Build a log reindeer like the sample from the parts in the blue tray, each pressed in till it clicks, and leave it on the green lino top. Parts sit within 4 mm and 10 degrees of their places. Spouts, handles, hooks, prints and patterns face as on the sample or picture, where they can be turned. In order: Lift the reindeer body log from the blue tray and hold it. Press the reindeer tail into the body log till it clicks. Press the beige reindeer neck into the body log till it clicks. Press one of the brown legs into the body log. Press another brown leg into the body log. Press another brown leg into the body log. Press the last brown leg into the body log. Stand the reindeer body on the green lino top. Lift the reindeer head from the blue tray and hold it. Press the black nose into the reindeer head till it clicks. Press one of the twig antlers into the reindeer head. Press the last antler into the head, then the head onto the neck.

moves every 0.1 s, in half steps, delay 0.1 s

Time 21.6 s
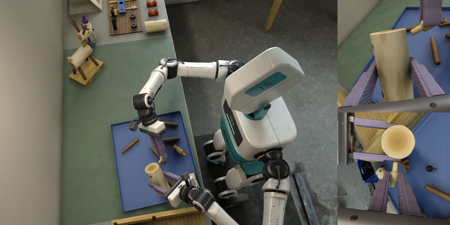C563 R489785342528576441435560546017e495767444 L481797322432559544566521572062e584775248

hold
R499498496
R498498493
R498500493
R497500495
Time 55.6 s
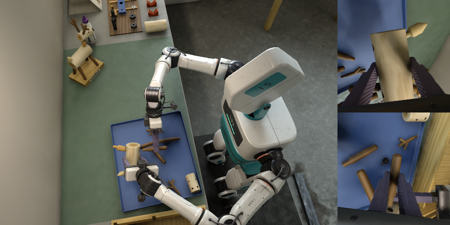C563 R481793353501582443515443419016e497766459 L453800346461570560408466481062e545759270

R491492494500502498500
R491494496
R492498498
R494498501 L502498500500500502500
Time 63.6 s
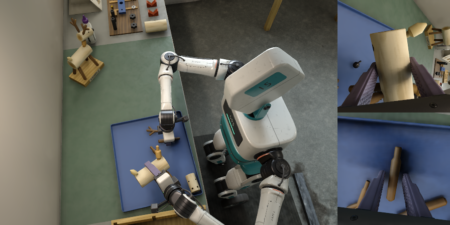C563 R493830378500600500515500401035e496768453 L476779327452562562463422550062e572761252

hold
hold
hold
hold
R500472500
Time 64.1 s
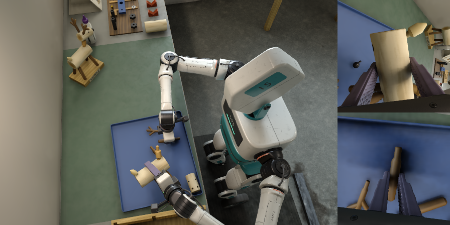C563 R493830378500600500515500401016e496768453 L476779327452562562463422550062e572761252

R498444501 L501498502500502502500
R486430505494500499500 L508500508496506509500
R471430509489500495500 L513502513490512514500
R458444512485498494500 L518502519487518519500
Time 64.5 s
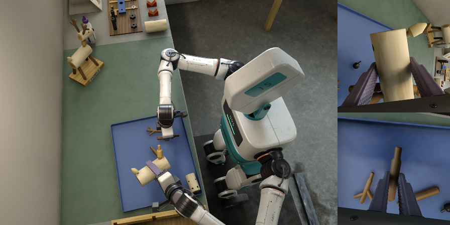C563 R490816379501600496516496401016e496762456 L478779329451562562470422555062e573762251

R450460512483498496500e508492533 L521504522486522523500
R446468512483498496500 L521504522486522525500
R446468512483498496500 L521502522486522525500
R448472510483498496500 L523504522486524525500
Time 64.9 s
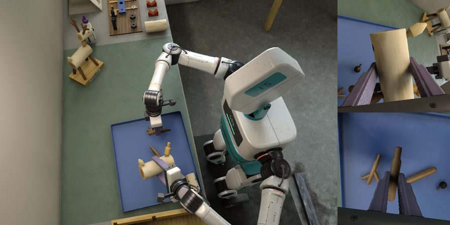C563 R480809381505599484517484403016e498762461 L482780333450560563492424565062e574763251

R453470507481498495500 L523504524486524525500
R458470502481500495500 L523504524484522525500
R464468495483500496500 L523504524484522525500
R472470489483498494500 L521504522486522525500
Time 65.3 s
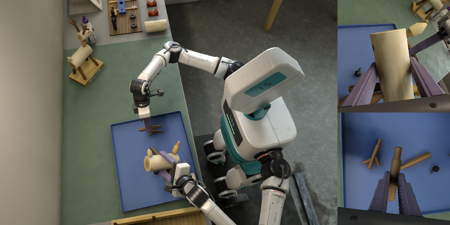C563 R469802382509595469517468407016e499763464 L487781339450558565521435573062e577765250

R478468480483498494500 L522504520486522525500
R484468473483498496500 L523504522486522525500
R491468469481498495500 L525504525486524525500
R497470462481500495500 L523504524484524525500e507496498
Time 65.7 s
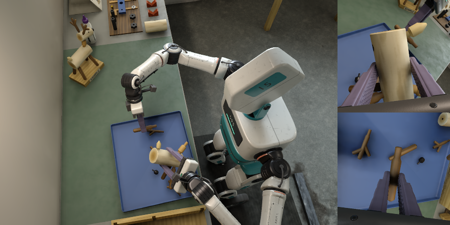C563 R466795378514590459517457411016e498763462 L492783343450555567542448575062e578766249

R503468455481500495500 L521502522483522527500e506494499
R510466449483498496500 L523502522486522525500
R516466442481498495500 L523504522486522525500
R519468439481498495500 L523504522486522525500
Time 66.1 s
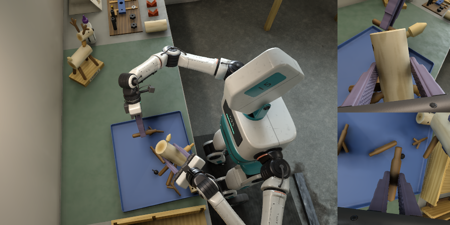C563 R467788366518582445516442420016e497764457 L497784349451554569565470570062e579766249

R519468441481498493500 L523504524486522525500
R519468441483498494500 L523504524486522525500
R518470445483500496500e497498485 L521504522486520523500
R521476458486500497500 L517502516488516518500
